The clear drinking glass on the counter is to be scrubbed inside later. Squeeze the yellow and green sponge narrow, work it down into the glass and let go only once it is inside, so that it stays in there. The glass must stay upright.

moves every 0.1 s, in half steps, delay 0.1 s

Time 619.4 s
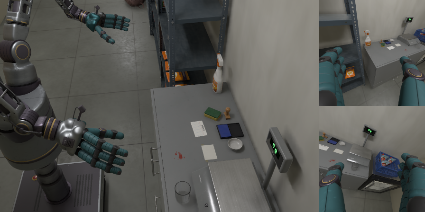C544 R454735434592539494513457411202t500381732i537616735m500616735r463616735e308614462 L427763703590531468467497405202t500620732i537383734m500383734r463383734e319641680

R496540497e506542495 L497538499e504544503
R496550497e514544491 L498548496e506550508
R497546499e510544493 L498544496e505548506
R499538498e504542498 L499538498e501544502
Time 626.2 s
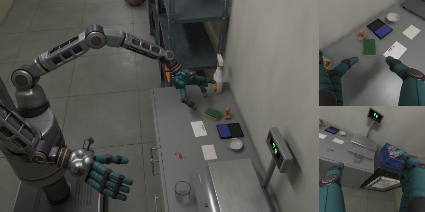C544 R454777434592539494513457411202t500381732i537616735m500616735r463616735e307656462 L555832606558572462442504419100t500566732i537336706m500437734r463336706e405720624

hold
L499496503
R496496502 L505508502t500495500m500505500
L519526502500498500500
L534544497500496500500t500495500m500505500
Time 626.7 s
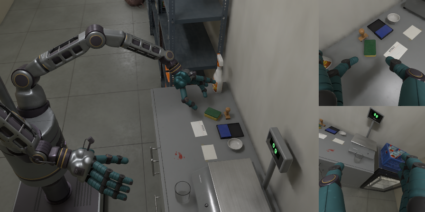C544 R453777434592539494513457411202t500381732i537616735m500616735r463616735e307656462 L556834606558572462442504418096t500564732i537336706m500439734r463336706e407724623

L545554487500496500500t500495500m500505500
L543554479t500494499i500503502m500509499r500503502
L539548479t500498500i500500501m500502500r500500501
L530532484t500494499i500501501m500508499r500501501
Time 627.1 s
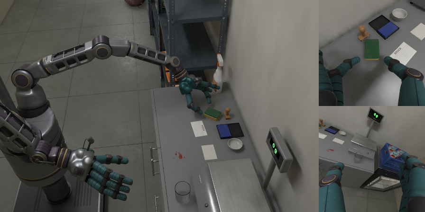C544 R454777434592539494513457411202t500381732i537616735m500616735r463616735e307656462 L565846603557573463443502418082t500558732i537338708m500447734r463338708e413743619

R496496502 L519520489t500500501i500498499m500498500r500498499
L509508496t500501500
Lm500496501
Lt500501500
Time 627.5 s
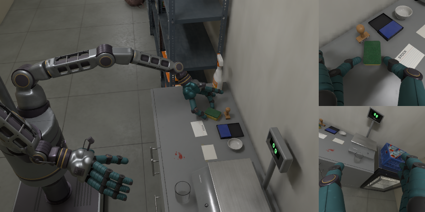C544 R454777434592539494513457411202t500381732i537616735m500616735r463616735e307656462 L570851600558573463443503418082t500557732i537335706m500447734r463335706e415749617

L496496502499498498500
hold
hold
Lt500494500m500506500
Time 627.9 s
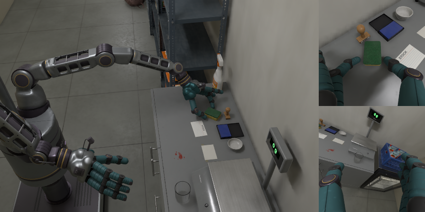C544 R454777434592539494513457411202t500381732i537616735m500616735r463616735e307656462 L570851600559572463444503417084t500558732i537336707m500445735r463336707e415748618

L495496503t500489500m500511500
Lt500488500m500512500
Lt500488500m500512500
Lt500488500m500512500
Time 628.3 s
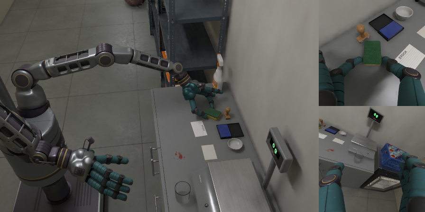C544 R454777434592539494513457411202t500381732i537616735m500616735r463616735e307656462 L569851600559572463444503417063t500547732i537336707m500456735r463336707e415747618

L496494502t500488500m500513500
L496492502t500487500m500514500
L496488500t500494498i500501501m500509497r500501501
L486470498505506496500t500484495i500505504m500525491r500505504e497476495
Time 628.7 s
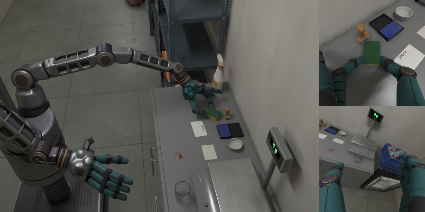C544 R454777434592539494513457411202t500381732i537616735m500616735r463616735e307656462 L569850601559572463444503417044t500537733i537336707m500465736r463336707e414747618

L476450491510514493500t500475491i500510508m500538485r500510508
L471438485515522490500t500473491i500510508m500538485r500510508
L469442477520528491500i500510508r500510508
L472448474522530490500t500479493i500510507m500527488r500510507
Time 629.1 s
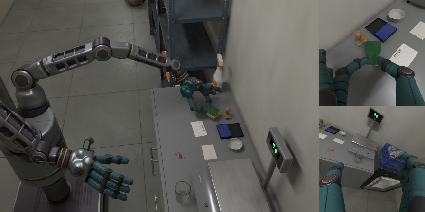C544 R454777434592539495513457411202t500381732i537616735m500616735r463616735e307656462 L565842598560571463437513423018t500528730i537345714m500481731r463345714e412735618

L474452468522530490500i500511507m500527488r500511507
L474454464520530491500i500511507r500511507
L472456460519530489500t500481493i500511507m500528488r500511507
L472458456519528489500t500480493i500511506r500511506
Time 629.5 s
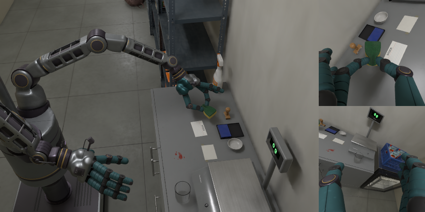C544 R454777434592539495513457411202t500381732i537616735m500616735r463616735e307656462 L559831590559571461423533445015t500525730i537359724m500482731r463359724e406720618

L472460451519528489500t500480492i500510505m500529487r500510505
L474460446519530489500i500508504r500508504
L474464446519530489500t500481493i500508503m500527488r500507503
L474466441519528489500t500486495m500519492r500506502
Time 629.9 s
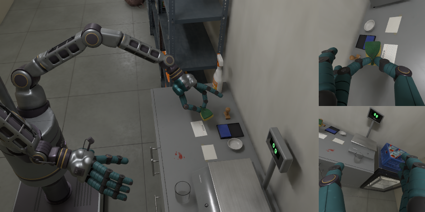C544 R454777434592539494513457411202t500381732i537616735m500616735r463616735e307656462 L554823579558571460418549469005t500521729i537371730m500487730r463371730e402712616

L475466439518528487500t500490497m500515495
L475468434520528486500t500493498i500501501m500511496
L474470435520528486500t500495499m500508497e492480469
L473472429519528489500t500497499m500505498r500500501
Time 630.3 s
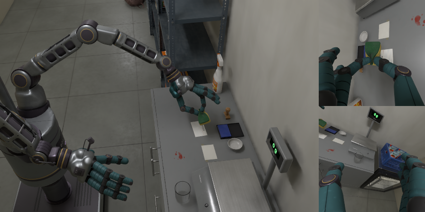C544 R454777434592539494513457411202t500381732i537616735m500616735r463616735e307656462 L549816564557571459421561495008t500521730i537376732m500485732r463376732e398705612

L475472430519528489500t500498500m500503499
L476472427518528487500t500498500i500497499m500502500r500497499
L474476426517528485500t500499500i500491496m500502499r500492496
L474478426519528484500i500487493m500503499r500487493
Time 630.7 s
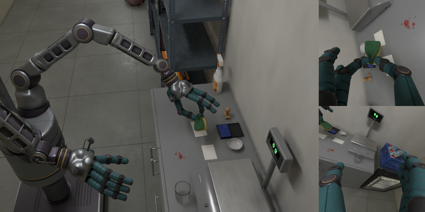C544 R454777434592539494513457411202t500381732i537616735m500616735r463616735e307656462 L543811548556571457430568521016t500524732i537374732m500479735r463374732e396700606

L475478423520528486500i500484491r500484491
L476480423518528487500t500497499i500485491m500505498r500484491
L476482423517528485500t500497499i500486491m500505498r500486492
L475484425519528484500t500497499i500489493r500489493
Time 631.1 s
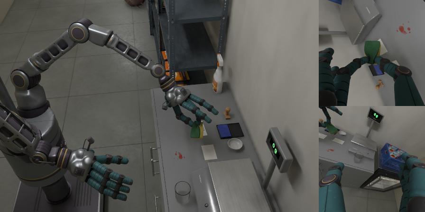C544 R454777434592539494513457411202t500381732i537616735m500616735r463616735e307656462 L538808531555571456446570546022t500526732i537356722m500476736r463355721e394698600

L476482421519528484500t500497499i500491494r500492494
L476484423519528484500i500493495m500506498r500494495
L476486423516528483500i500495496r500495496
L477488424516526483500t500497499i500496497r500496497
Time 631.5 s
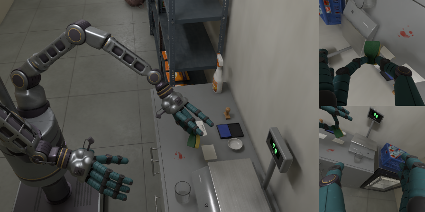C544 R454777434592539494513457411202t500381732i537616735m500616735r463616735e307656462 L533805514554571454467567566024t500527732i537344714m500475736r463344714e393696593

L478490426516526483500i500497497r500497497
L479490424518528482500e500506453
L478490426518528482500t500496499m500507498r500500499
L479492428516526483500t500495499i500502501m500508498r500501501
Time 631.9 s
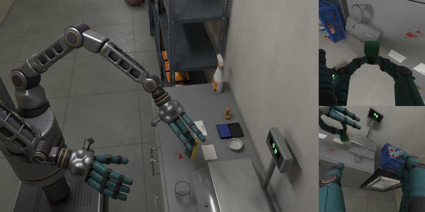C544 R454777434592539494513457411202t500381732i537616735m500616735r463616735e307656462 L529804496553571453491560580025t500527733i537341711m500474736r463341711e392696583

L479496433516526483500i500504503r500503503
L481496432516528483500i500504504r500504504
L482494435517528481500i500502502
L482498438517526481500t500496499i500500501m500507498r500501500
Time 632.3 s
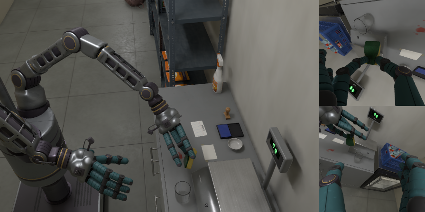C544 R454777434592539494513457411202t500381732i537616735m500616735r463616735e307656462 L525803481551571451516548586025t500527733i537344714m500474736r463344714e392698576

L481498441516526482500i500499499r500499499
L481498442516528482500i500498498r500497497
L482502449516528482500i500498498m500507498r500497497
L484504452516526482500i500497498r500497498
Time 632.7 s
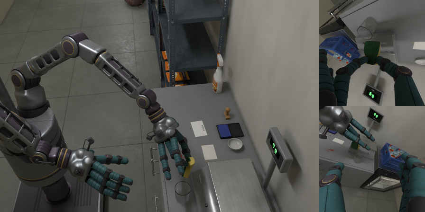C544 R454777434592539494513457411202t500381732i537616735m500616735r463616735e307656462 L521804467551571450541531586025t500528733i537344713m500474736r463344713e392701570

L487502453516526482500i500498498
L483504455516528482500i500499499r500498499
L486504462516526482500i500499499
L489502472512524483500
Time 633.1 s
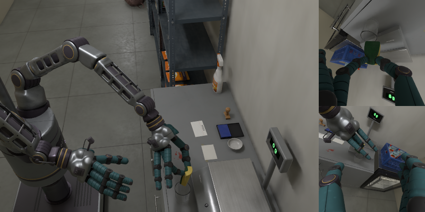C544 R454777434592539494513457411202t500381732i537616735m500616735r463616735e307656462 L519806457550570449561513578025t500528733i537341711m500474736r463340710e393704565

L489504477509520487500i500499499r500498498
L494504487506514490500m500507498
L494500492503508492500r500499499
L495496498500504496500r500501500
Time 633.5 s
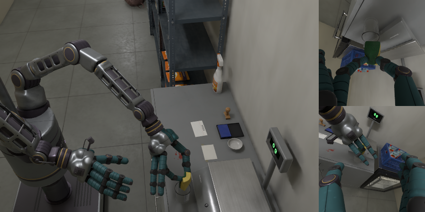C544 R454777434592539494513457411202t500381732i537616735m500616735r463616735e307656462 L517808452549570448572501569025t500528733i537340710m500474737r463338709e394706565

hold
hold
hold
Lr500499500
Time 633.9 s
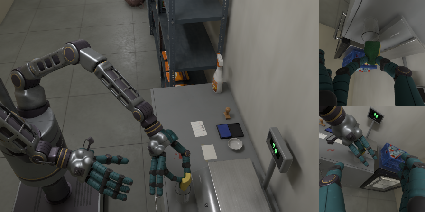C544 R454777434592539494513457411202t500381732i537616735m500616735r463616735e307656462 L517808452550569448573500569026t500528733i537340710m500474737r463340709e394706565

hold
L497494504
L495492504
hold
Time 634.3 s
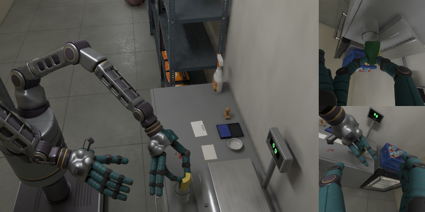C544 R454777434592539494513457411202t500381732i537616735m500616735r463616735e307656462 L517808452550569448573500569026t500528733i537340710m500474737r463339709e394706565

hold
hold
L495502503495500504500
L491506504489500510500
L493512508486500509500
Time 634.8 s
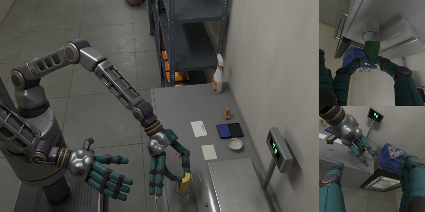C544 R454777434592539495513457411202t500381732i537616735m500616735r463616735e307656462 L516808452548569446572503569026t500528733i537340710m500474737r463339709e396707568

L493512508490500507500
L495514504
L496514500496502502500
L496520502
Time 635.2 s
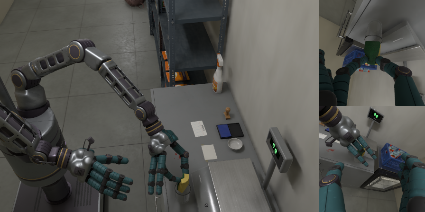C544 R454777434592539494513457411202t500381732i537616735m500616735r463616735e307656462 L515812453545568443572510569026t500528733i537340710m500474737r463339709e399710572

L497524504
L496530502
L496532502
L497532504
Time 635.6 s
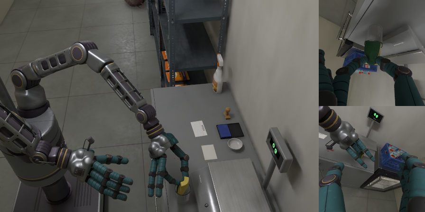C544 R454777434592539494513457411202t500381732i537616735m500616735r463616735e307656462 L515818453545568442572511568026t500528733i537340710m500474737r463339709e401714572

L497532504
L496528502
L496520502
L496512502
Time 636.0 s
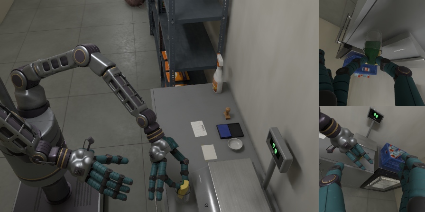C544 R454777434592539494513457411202t500381732i537616735m500616735r463616735e307656462 L515826453545568442572511568026t500528733i537340710m500474737r463339709e403717572

L496506502
hold
hold
hold
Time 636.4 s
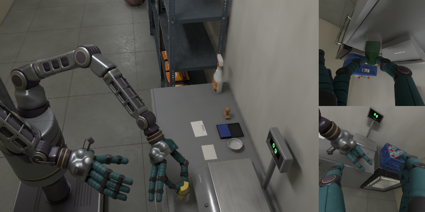C544 R454777434592539494513457411202t500381732i537616735m500616735r463616735e307656462 L515827453545568442572511568026t500528733i537340710m500474737r463339709e403718572

Lt500499499i500499499m500504498
L498498501t500509500i500498498m500492499r500499499
Lt500521499i500497497m500480498r500497497
Lt500522498i500497498m500479498
Lt500520498m500482498
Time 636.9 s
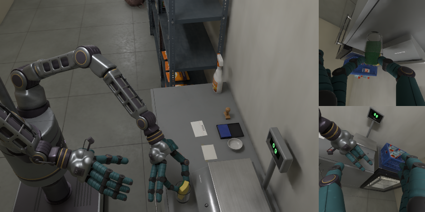C544 R454777434592539494513457411202t500381732i537616735m500616735r463616735e307656462 L515828453545568442572511568060t500545733i537336707m500456735r463337707e403718572

Lt500511499m500491499
Lt500504500m500498500
Lt500500501
L497482504t500499500
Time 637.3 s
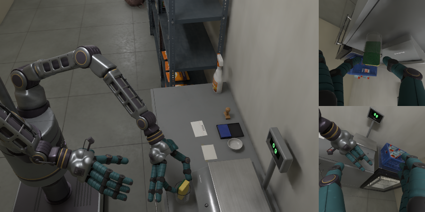C544 R454777434592539494513457411202t500381732i537616735m500616735r463616735e307656462 L515828453545568442572511568078t500555732i537336707m500448734r463336707e403718572

L497462504e491486491
L499450503t500499500e488482493
L502450504
L516460515
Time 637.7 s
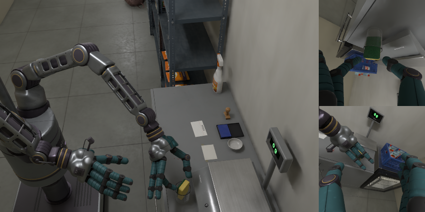C544 R454777434592539494513457411202t500381732i537616735m500616735r463616735e307656463 L515819453545568442572511568076t500554732i537336707m500449734r463336707e401714572

L527474525
L534490530
L533502528
L528512522
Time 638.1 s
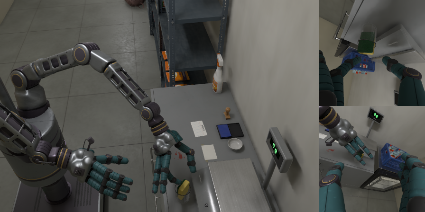C544 R454777434592539494513457411202t500381732i537616735m500616735r463616735e307656462 L523817458544568442572511568076t500553732i537336707m500449734r463336707e403717575

L517520516
L506528508
L500534504
L498532501
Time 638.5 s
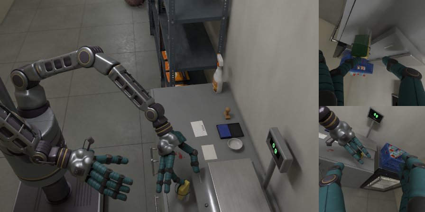C544 R454777434592539494513457411202t500381732i537616735m500616735r463616735e307656462 L525824460544568442572511568076t500553732i537336707m500449734r463336707e406723577

L496530502
L496522502
L497508504
L497490504
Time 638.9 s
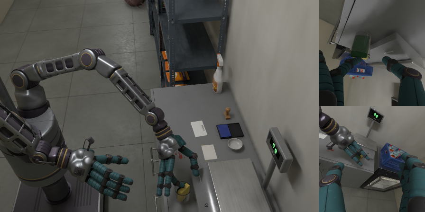C544 R454777434592539494513457411202t500381732i537616735m500616735r463616735e307656462 L525829460545568442572511568076t500553732i537336707m500449734r463336707e407725577

L497472504
L498462501m500501501
L498458501m500501500
L498466501
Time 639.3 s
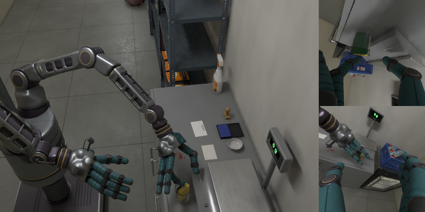C544 R454777434592539494513457411202t500381732i537616735m500616735r463616735e307656462 L525823460545568442572511568076t500553732i537336707m500449735r463336707e406722577

hold
Lm500499500
hold
hold
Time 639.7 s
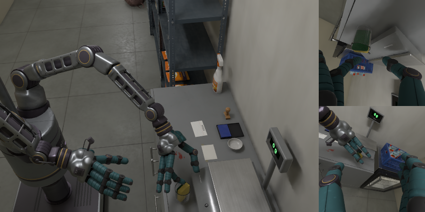C544 R454777434592539494513457411202t500381732i537616735m500616735r463616735e307656462 L526821460545568442572511568076t500553732i537336707m500449734r463336707e405721577

L496494502
hold
L496494502
L496494502
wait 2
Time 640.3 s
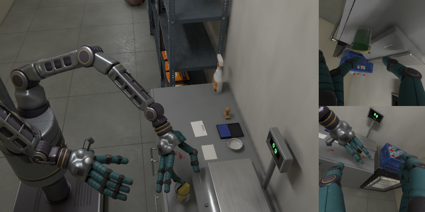C544 R454777434592539494513457411202t500381732i537616735m500616735r463616735e307656462 L525821460545568442572511568076t500553732i537336707m500449734r463336707e405721577

hold
L493474517t500506500m500494500
L490450534t500511500m500489500
L487432551t500516500m500484500
L481432558t500518500m500483500
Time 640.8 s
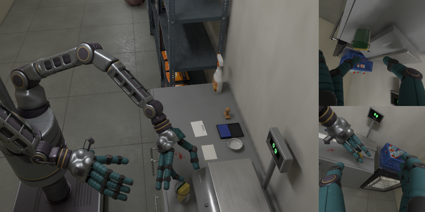C544 R454777434592539495513457411202t500381732i537616735m500616735r463616735e307656462 L524814465546567442572510569090t500560732i537336707m500442735r463336707e403713583

L482436564t500519500m500482500
L483440566t500519500m500482500
L481444567t500519500m500482500
L482448564t500521500m500483500
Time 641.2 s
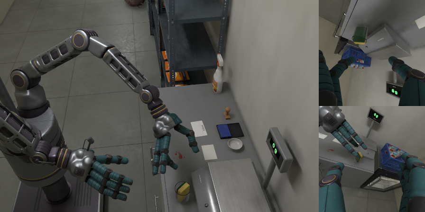C544 R454777434592539495513457411202t500381732i537616735m500616735r463616735e307656462 L521801478546567442572510569135t500583732i537336707m500419735r463336707e397702596

L484460550t500516500m500483500e484476532
L489474532t500519500m500483500e493488517
L494488516t500519499m500483499
R498496501 Lt500518499m500484499
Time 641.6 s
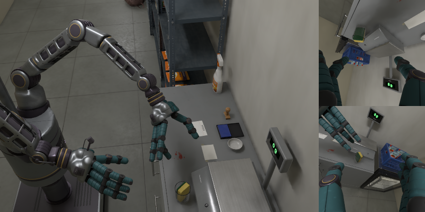C544 R454777434592539495513457411202t500381732i537616735m500616735r463616735e307656462 L518794488545567442572510568181t500605733i537336707m500396735r463336707e394697601

Lt500510500
Lm500496500
Lt500502500
Lt500501500
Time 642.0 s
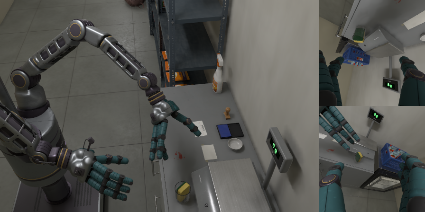C544 R454777434592539495513457411202t500381732i537616735m500616735r463616735e307656462 L518795488545568442572511568202t500619732i537336707m500383734r463336707e394698602

hold
hold
hold
hold
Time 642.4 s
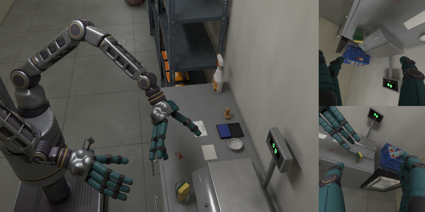C544 R454777434592539495513457411202t500381732i537616735m500616735r463616735e307656462 L518795488545568442572511568202t500620732i537336707m500383734r463336707e394698601

hold
hold
hold
hold
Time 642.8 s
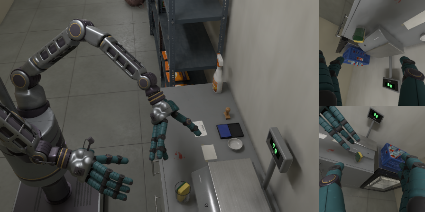C544 R454777434592539494513457411202t500381732i537616735m500616735r463616735e307656462 L518795488545568442572511568202t500620732i537336707m500383734r463336707e394698601

done
